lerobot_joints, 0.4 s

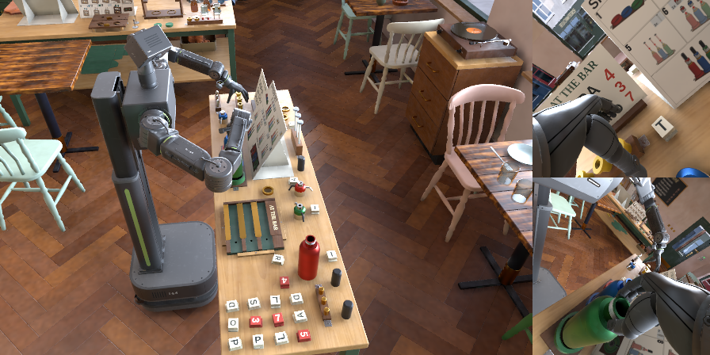R joints 77 48 -76 126 102 -64 -29, 359 -51 216, 0 2 -100, -20 98 2, 25, tips 12 20 104, 20 57 106, 5 57 105, -9 36 47, -18 35 43. L joints 102 101 -122 116 61 -38 28, 410 447 105, 0 0 -100, -100 1 0, 81, tips 13 10 103, 18 -89 104, 3 -90 105, -11 -90 102, -24 -88 86. Torso joints 720. Base. Camera 323 -1529 1312, 9 74 -66, 99 -12 -1
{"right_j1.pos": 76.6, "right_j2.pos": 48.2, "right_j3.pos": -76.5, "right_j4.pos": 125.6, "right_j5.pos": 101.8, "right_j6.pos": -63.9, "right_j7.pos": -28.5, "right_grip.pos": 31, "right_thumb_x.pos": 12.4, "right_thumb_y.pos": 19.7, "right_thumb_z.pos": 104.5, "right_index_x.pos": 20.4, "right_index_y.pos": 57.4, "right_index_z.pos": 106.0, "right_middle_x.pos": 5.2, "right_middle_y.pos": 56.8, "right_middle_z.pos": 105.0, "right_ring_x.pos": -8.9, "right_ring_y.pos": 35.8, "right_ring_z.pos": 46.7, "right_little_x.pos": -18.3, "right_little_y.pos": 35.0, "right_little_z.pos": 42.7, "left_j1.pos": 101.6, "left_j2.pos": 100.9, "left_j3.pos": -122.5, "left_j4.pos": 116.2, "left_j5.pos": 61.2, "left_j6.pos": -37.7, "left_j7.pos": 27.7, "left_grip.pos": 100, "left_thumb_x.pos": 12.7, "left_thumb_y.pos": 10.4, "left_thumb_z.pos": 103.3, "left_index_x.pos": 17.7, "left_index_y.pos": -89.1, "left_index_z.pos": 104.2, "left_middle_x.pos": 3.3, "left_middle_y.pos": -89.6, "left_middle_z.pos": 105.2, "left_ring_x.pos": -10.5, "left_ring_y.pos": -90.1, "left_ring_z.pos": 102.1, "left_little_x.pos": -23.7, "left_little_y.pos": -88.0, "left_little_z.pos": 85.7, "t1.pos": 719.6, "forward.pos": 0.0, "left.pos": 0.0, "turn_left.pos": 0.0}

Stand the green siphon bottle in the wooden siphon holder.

{"right_j1.pos": 74.4, "right_j2.pos": 48.4, "right_j3.pos": -77.8, "right_j4.pos": 125.5, "right_j5.pos": 99.5, "right_j6.pos": -62.4, "right_j7.pos": -29.7, "right_grip.pos": 13, "right_thumb_x.pos": 15.0, "right_thumb_y.pos": 41.6, "right_thumb_z.pos": 97.5, "right_index_x.pos": 18.1, "right_index_y.pos": 43.2, "right_index_z.pos": 101.7, "right_middle_x.pos": 5.2, "right_middle_y.pos": 49.2, "right_middle_z.pos": 102.4, "right_ring_x.pos": -9.1, "right_ring_y.pos": 36.0, "right_ring_z.pos": 46.4, "right_little_x.pos": -18.0, "right_little_y.pos": 34.9, "right_little_z.pos": 42.7, "left_j1.pos": 101.6, "left_j2.pos": 100.9, "left_j3.pos": -122.5, "left_j4.pos": 116.2, "left_j5.pos": 61.2, "left_j6.pos": -37.7, "left_j7.pos": 27.7, "left_grip.pos": 100, "left_thumb_x.pos": 12.7, "left_thumb_y.pos": 10.3, "left_thumb_z.pos": 103.3, "left_index_x.pos": 17.7, "left_index_y.pos": -89.0, "left_index_z.pos": 104.3, "left_middle_x.pos": 3.3, "left_middle_y.pos": -89.5, "left_middle_z.pos": 105.2, "left_ring_x.pos": -10.5, "left_ring_y.pos": -90.1, "left_ring_z.pos": 102.1, "left_little_x.pos": -23.7, "left_little_y.pos": -87.9, "left_little_z.pos": 85.7, "t1.pos": 719.7, "forward.pos": 0.0, "left.pos": 0.0, "turn_left.pos": 0.0}
